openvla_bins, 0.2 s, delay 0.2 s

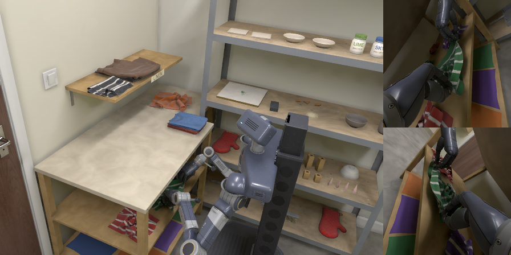R -45 331 2007, -37 77 52, -72 11 -68, 0, tips 15 41 123, 21 50 125, 4 53 124, -13 48 122, -28 49 109. L -117 433 1825, -33 73 60, 15 67 -73, 0, tips 14 -41 122, 20 -54 125, 4 -53 124, -13 -49 122, -28 -51 109. Base. Camera 1837, 7 -86 -50

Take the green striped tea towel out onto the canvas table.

129 128 127 128 128 128 0 128 128 128 128 128 128 128 128 128 128 128 128 128 128 128 129 128 127 128 128 128 0 128 128 128 128 128 128 128 128 128 128 128 128 128 128 128 97 144 124
